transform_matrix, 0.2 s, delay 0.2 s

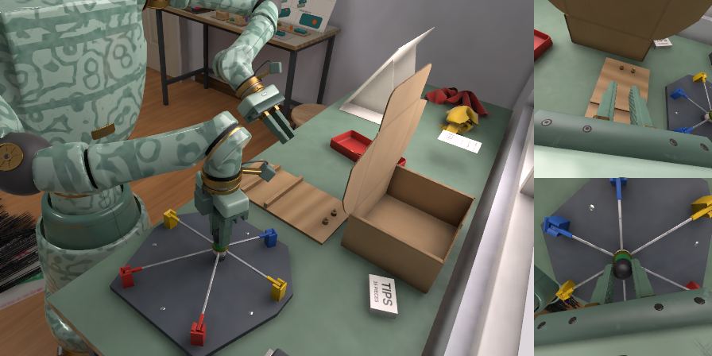R 541 -32 81, 0 -1 -100, 94 -34 1, 26. L 500 249 161, 82 0 -57, 1 -100 1, 20. Base. Camera 863 -413 596, -42 68 -60, 81 58 9
right matrix: 0.338 0.941 0.004 0.541 0.941 -0.338 -0.006 -0.032 -0.005 0.006 -1.000 0.081; gripper: 0.026
left matrix: 0.566 0.009 0.824 0.500 0.010 -1.000 0.004 0.249 0.824 0.006 -0.566 0.161; gripper: 0.020
base: 0.000 0.000 0.000

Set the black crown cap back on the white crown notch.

right matrix: 0.339 0.941 0.004 0.541 0.941 -0.339 -0.005 -0.031 -0.004 0.006 -1.000 0.071; gripper: 0.000
left matrix: 0.566 0.009 0.825 0.500 0.010 -1.000 0.004 0.249 0.825 0.006 -0.566 0.161
